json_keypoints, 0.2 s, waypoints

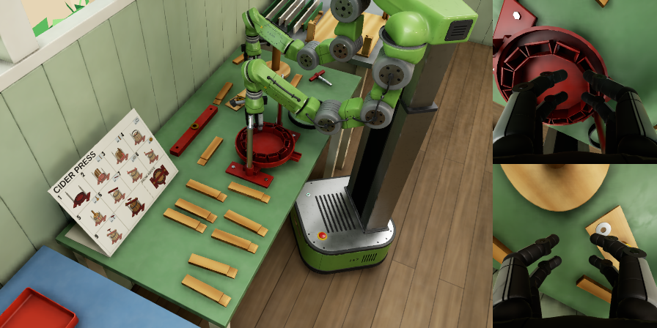R 379 -495 62, -2 1 -100, -13 99 1, 43, tips 18 -29 147, 18 29 147, -18 29 147, -18 -29 147. L 456 -39 116, 0 0 -100, 0 -100 0, 21, tips 18 19 147, 18 -18 146, -18 -18 146, -18 18 146. Base. Camera 689 1178 1228, -11 -67 -73, -99 16 0
{"right": {"points": [381.2, -496.0, 182.5, 383.2, -525.9, 62.1, 374.8, -463.9, 62.8], "thumb": [18.4, -29.2, 146.8], "index": [18.4, 29.4, 146.8], "middle": [-18.4, 29.4, 146.8], "ring": [-18.4, -29.2, 146.8]}, "left": {"points": [455.9, -39.6, 236.0, 455.8, -59.9, 116.0, 455.8, -19.0, 116.1], "thumb": [18.4, 18.6, 146.8], "index": [18.4, -18.2, 146.3], "middle": [-18.4, -18.1, 146.3], "ring": [-18.4, 18.1, 146.3]}, "base": [0.0, 0.0, 0.000]}

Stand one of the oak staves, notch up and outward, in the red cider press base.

{"right": {"points": [392.2, -551.2, 171.6, 398.9, -580.9, 51.3, 379.3, -520.8, 52.0], "thumb": [18.4, -30.1, 146.5], "index": [18.4, 29.7, 146.9], "middle": [-18.4, 29.7, 146.9], "ring": [-18.4, -30.0, 146.9]}, "left": {"points": [456.1, -40.0, 235.5, 456.0, -60.3, 115.5, 456.0, -19.4, 115.5], "thumb": [18.4, 18.9, 146.2], "index": [18.4, -18.5, 146.1], "middle": [-18.4, -18.5, 146.4], "ring": [-18.4, 18.5, 146.4]}, "base": [0.0, 0.2, 0.000]}
